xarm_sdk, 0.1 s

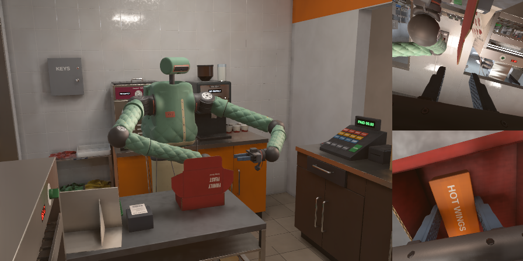R 636 42 30, -1 0 -100, 100 -4 -1, 55. L 751 194 273, -4 -100 0, 100 -4 -3, 42. Base. Camera 2336 -550 775, -93 30 -19, 31 95 -2
right.set_servo_cartesian([636.1, 41.6, 29.6, -179.7, -0.2, 87.6])
right.set_gripper_position(426)
left.set_servo_cartesian([751.0, 194.5, 273.1, -87.8, 88.2, 179.7])
left.set_gripper_position(321)
base.move(0.0, 0.0, 0.0)

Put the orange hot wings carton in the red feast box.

right.set_servo_cartesian([635.6, 42.2, 28.9, -179.6, -0.1, 87.6])
right.set_gripper_position(542)
left.set_servo_cartesian([750.3, 194.4, 273.4, -91.3, 88.2, 176.2])
